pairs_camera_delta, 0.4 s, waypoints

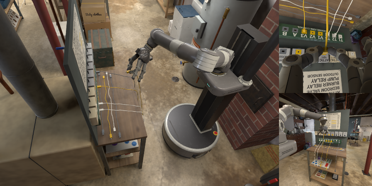R -60 -158 1190, -62 73 29, 48 65 -59, 8, tips 0 -17 175, 30 94 177, 0 14 177, -30 94 177. Base. Camera 1919, 3 -63 -77

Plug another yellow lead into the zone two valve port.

position x=-68 y=+61 z=+57 rotation rx=-0.4 ry=+4.8 rz=+5.8 grip=-8 thumb thumb_x=+0 thumb_y=+20 thumb_z=-9 index index_x=+0 index_y=+0 index_z=+0 middle middle_x=+0 middle_y=-31 middle_z=-16 ring ring_x=+0 ring_y=+0 ring_z=+0 | base forward=+0 left=+0 turn_left=+0.0
